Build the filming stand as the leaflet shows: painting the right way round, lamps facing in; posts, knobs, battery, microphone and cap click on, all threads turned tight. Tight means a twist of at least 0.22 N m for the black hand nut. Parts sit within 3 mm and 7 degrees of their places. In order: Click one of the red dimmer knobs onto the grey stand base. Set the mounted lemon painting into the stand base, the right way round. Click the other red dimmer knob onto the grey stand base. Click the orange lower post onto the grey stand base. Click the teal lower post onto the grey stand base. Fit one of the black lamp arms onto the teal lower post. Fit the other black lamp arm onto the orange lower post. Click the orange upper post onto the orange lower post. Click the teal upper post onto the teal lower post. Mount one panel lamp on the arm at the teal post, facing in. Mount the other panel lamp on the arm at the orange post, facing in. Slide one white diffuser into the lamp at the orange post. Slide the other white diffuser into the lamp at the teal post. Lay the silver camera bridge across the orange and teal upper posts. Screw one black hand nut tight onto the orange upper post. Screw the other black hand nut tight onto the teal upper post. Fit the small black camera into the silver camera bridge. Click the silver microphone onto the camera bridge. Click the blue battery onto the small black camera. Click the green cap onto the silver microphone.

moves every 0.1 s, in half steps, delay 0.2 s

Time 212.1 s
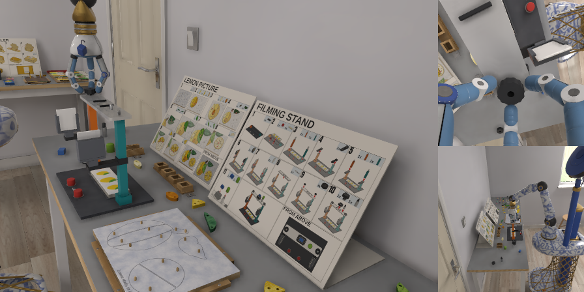C520 R408552515499600500401499514039t500472646i524514646m476514646e338453502

R500500498500496500500
hold
R500500500
Rt500502500i498499500m502499500
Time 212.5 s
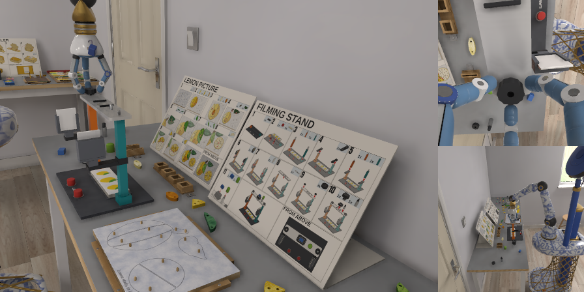C520 R408552515500600500400500503039t500472646i524514646m476514646e338453501

Rt500504500i496498500m504498500
hold
Rt500504500i496498500m504498500
R500500500t500504500i496498500m501499500
Rt500501500i498499499m502499499
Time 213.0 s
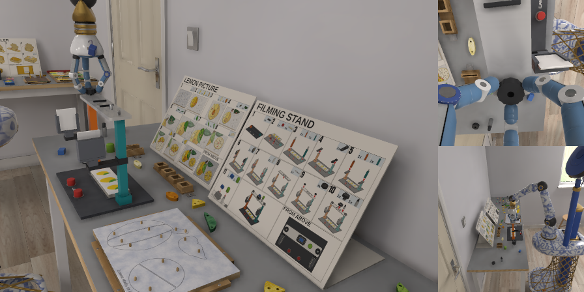C520 R408552515500600500400500503030t500477646i520511646m480512646e338453501

Rt500505498i493496497m507496497
Rt500509496i488493494m513493494
Rt500510496i487492494m514492494
hold
R500500500500508500500m512492494
R500500500500546500500
R500502500500588500500
R500502500500610502500
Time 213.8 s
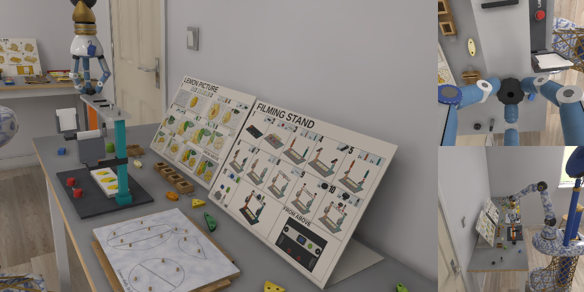C520 R408553515500600500401500516029t500477646i520510646m481512646e338453502

R500502500500614502500
R500502500498614502500i487495494
R500502500498614500500
R500502500500614500500
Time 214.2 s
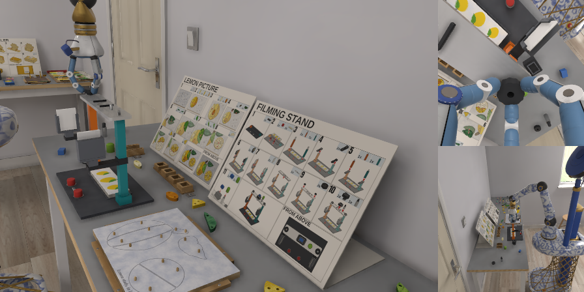C520 R408553515500600500445500583029t500477646i520510646m481512646e338453504

R500502500500614502500
R500502500500614502500
R500502500500614502500
R500502500500612500500i487495494m510491495e500500500
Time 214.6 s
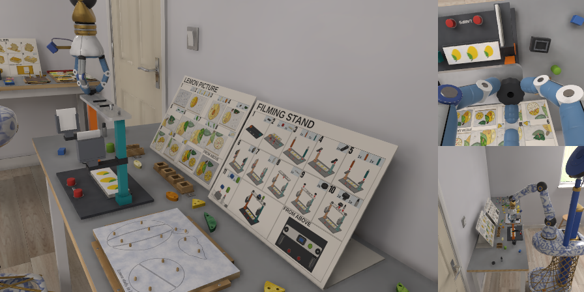C520 R408553515500600500525500597029t500477646i519510646m481512646e338453505

R500502500500614500500
R500502500500614500500
R498502500500612502500
R498502500500614502500
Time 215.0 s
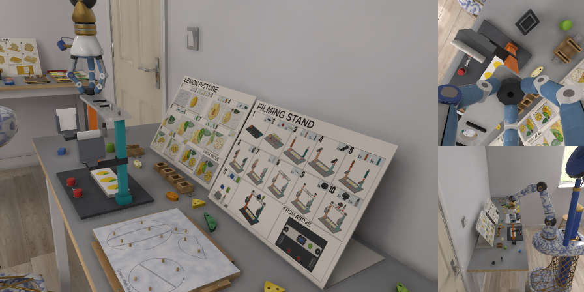C520 R408553515500600500589500546029t500477646i519511646m481511646e337453506

R500502500500616500500
R500502500500614500500
R498502502500612500500
R500502502500614500500
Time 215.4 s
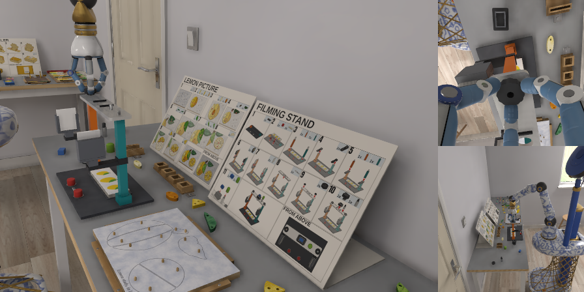C520 R408553515500600500594500466029t500477646i519511646m481511646e337453508

R500502500500616500500
R500502500500614500500
R500502500500612500500
R500502502500614500500
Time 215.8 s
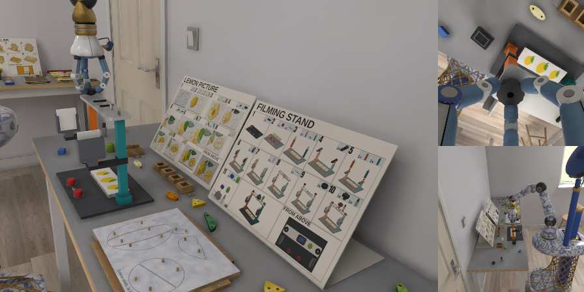C520 R408553515500600500537500407029t500477646i519511646m481511646e337453510

R500502502500616500500
R500502500500614500500
R500502500500612500500
R500502502500614500500
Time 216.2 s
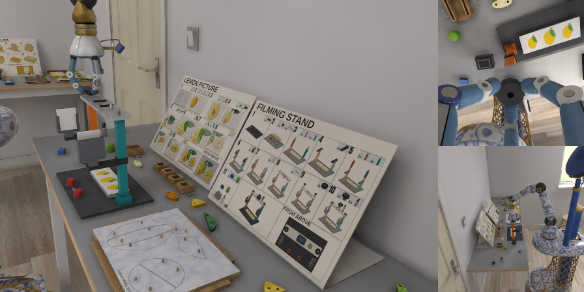C520 R408553515500600500456500410029t500477646i519511646m481511646e337453512

R500502502500608500500e500500502
R500502500500584500500
R500500500500556500500
R500502502498542500500
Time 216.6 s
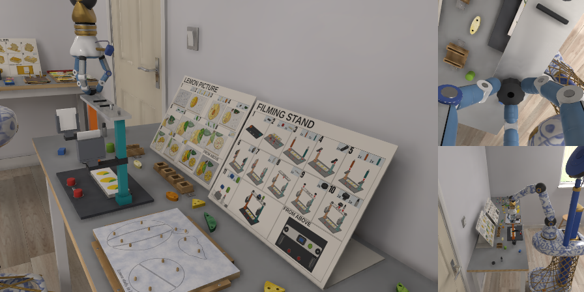C520 R408553515500600500407500464029t500477646i519511646m481511646e337453513

R500502500498540500500e499504530
R500502500500538500500e499510563
R502498502500532498500e496514573
R502498502498518498500
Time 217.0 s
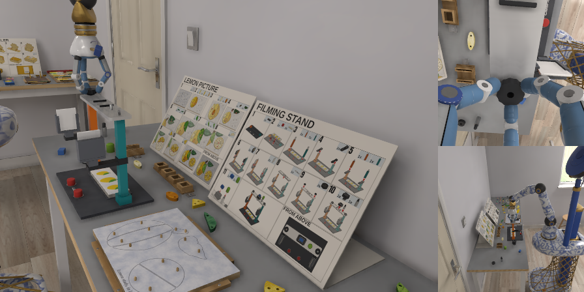C520 R408553516499600500400499494029t500477646i519511646m481511646e337454519

R502498500
hold
R502498500500500500500
Rt500506498i492496497m507494497
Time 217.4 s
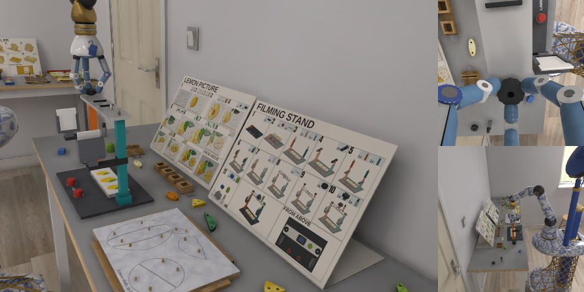C520 R408553516500600500400500502029t500477646i519511646m481511646e336455525

Rt500501499i498499499m502499499
Rt500499500i501500500m499500500
R500500500t500498500i501501500m499500500
Rt500498500i501501500m498500500
Rt500497500i501501500
Rt500498500m498501500
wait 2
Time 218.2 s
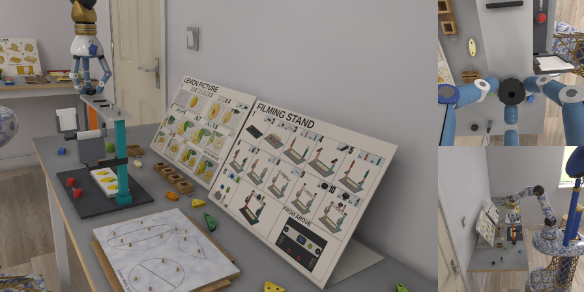C520 R408553516500600500400500502036t500473646i522513646m477513646e336455525

R500498500i501500500
R500498500500486500500t500499500i502501500m499500500
R500498500500444500500
R500500500500404500500
R500500500500386500500
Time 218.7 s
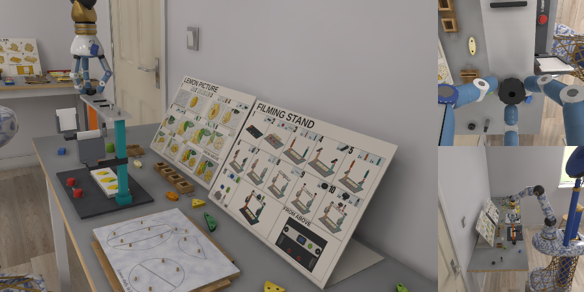C520 R408553516500600500401500485038t500473646i523514646m476513646e336455523

R500500500500382500500
R500500500500384500500m500501500
R500498500498382500500
R500498500500384500500
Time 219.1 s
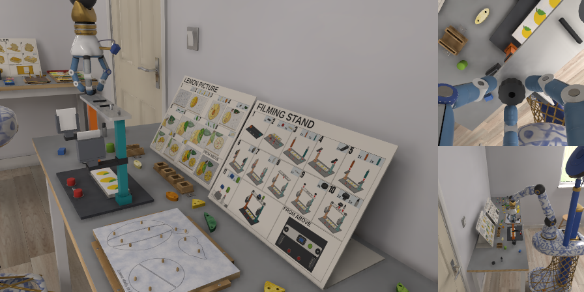C520 R408553516500600500446500416039t500473646i524514646m476513646e336454519

R500500500500384500500
R500500498500384500500
R500500498498382500500
R498500500500384500500
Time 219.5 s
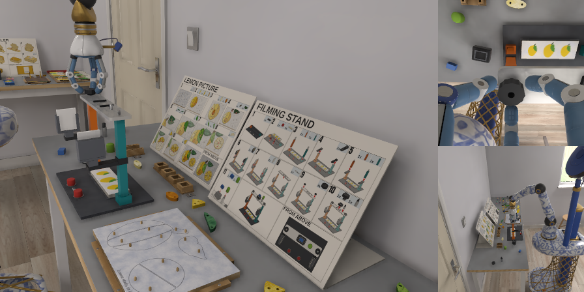C520 R408553516500600500528500404039t500473646i524514646m476514647e336453516

R500500500500384502500
R500500500500382502500
R500500500500384500500
R500500500500384500500
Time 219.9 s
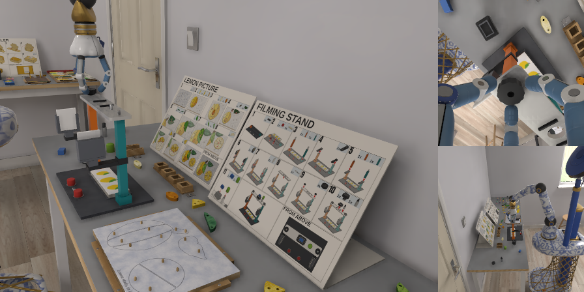C520 R408553516500600500591500459039t500473646i524514646m476514647e337453513

R500500498500384500500
R500500498500384500500
R500500500500384500500
R500500500500384500500
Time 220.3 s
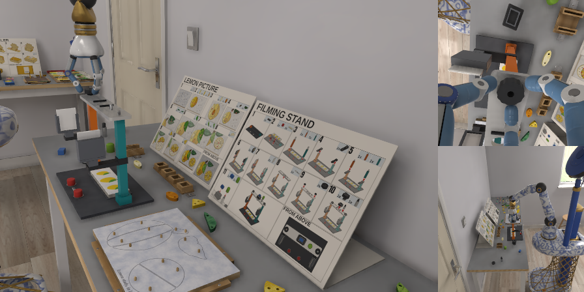C520 R408553515500600500591500542039t500473646i524514646m476514647e337453511

R500500500500384500500
R500498500500382500500e500500500
R500498500500384498500
R500500502500384498500
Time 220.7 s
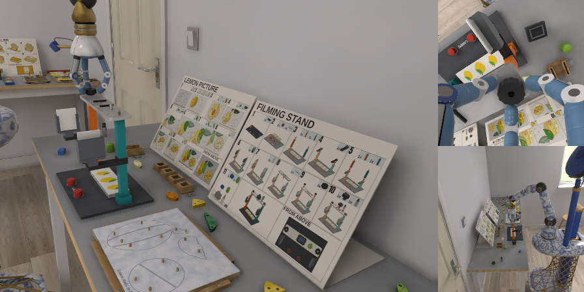C520 R408553515500600500528500596039t500473646i524514646m476514647e337453510

R500500498500384500500
R500500500498384500500
R500500500500382498500
R500498500500382498500
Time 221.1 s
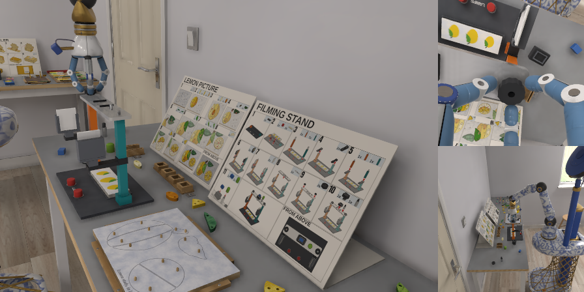C520 R408553515500600500446500584039t500473646i524514646m476514647e337453509

R500498498500398500500
R500500500500440500500
hold
hold
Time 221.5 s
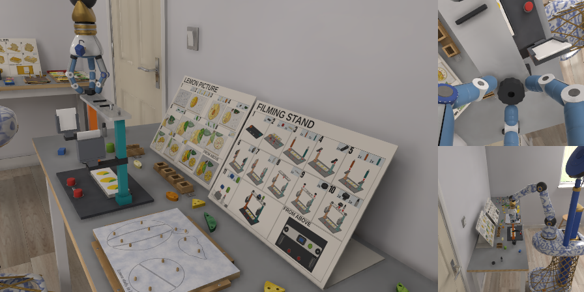C520 R408553515500600500405500530039t500473646i524514646m476514647e337453507

Ri499499500m501499500
Rt500504500i496497500m504497500
R500500500
Ri496498500m504497500
Rt500504500i496498500m504497500
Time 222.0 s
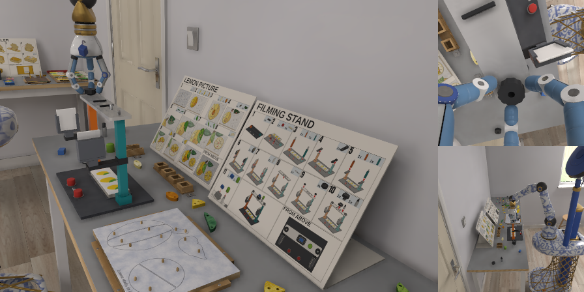C520 R408553515500600500404500529035t500474646i522513647m478513647e337453507

Ri499500500m501500500
Rt500499500i499499499m502499499
Rt500503499i493496497m507496497
Rt500507496i488493494m512493494
Rt500511496i485492493m515492493
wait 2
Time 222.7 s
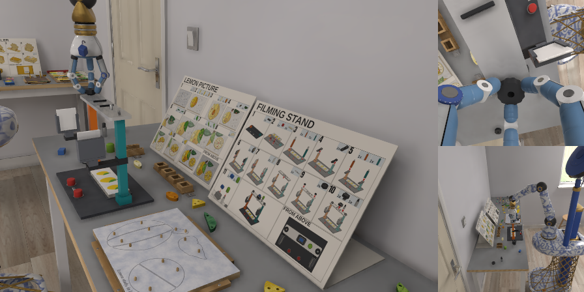C520 R408553515500600500404500529028t500478646i519511646m481511646e337453507

hold
R500500500500534500500
R500500500500582500500t500509496
R500502500500610500500
R500502500500618502500
R500502500500620502500m513491494
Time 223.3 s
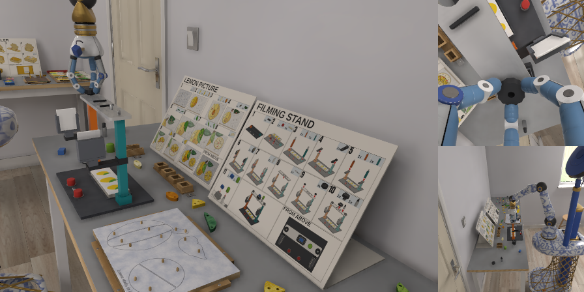C520 R408553515501600500422500563028t500478646i519511646m481511646e337453508

R500502500500618500500
R500502498500618500500
R500502498500620500500
R500502500500618502500
